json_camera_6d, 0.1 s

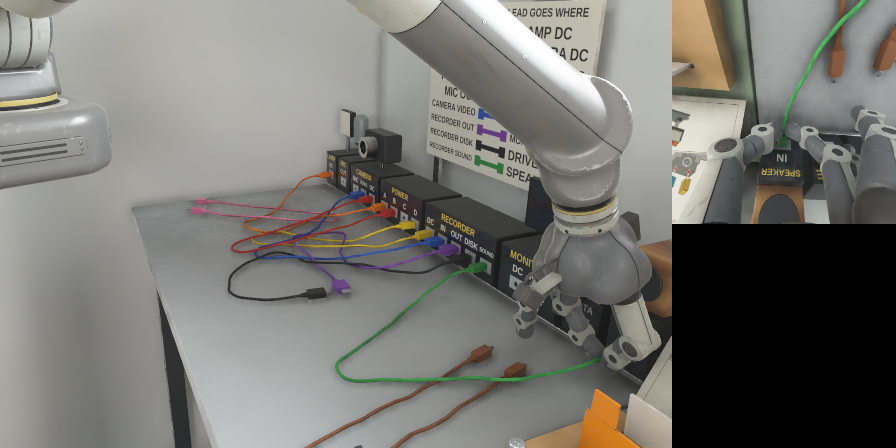R 306 144 669, 31 84 45, -43 -30 85, 0, tips 0 -13 175, 30 96 176, 0 10 178, -30 96 176. Base. Camera 1267, 0 -94 -34
{"arm": {"position": [0.306, 0.144, 0.669], "rotation": [-0.848, 0.456, -0.270, -0.433, -0.303, 0.849], "gripper": 0.000, "thumb": [0.000, -0.013, 0.175], "index": [0.030, 0.096, 0.176], "middle": [0.000, 0.010, 0.178], "ring": [-0.030, 0.096, 0.176]}, "base": [0.000, 0.000, 0.000]}

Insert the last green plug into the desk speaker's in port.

{"arm": {"position": [0.307, 0.143, 0.672], "rotation": [-0.846, 0.460, -0.270, -0.435, -0.302, 0.848], "gripper": 0.000, "thumb": [0.000, -0.012, 0.174], "index": [0.030, 0.116, 0.165], "middle": [0.000, 0.006, 0.175], "ring": [-0.030, 0.113, 0.167]}, "base": [0.000, 0.000, 0.000]}
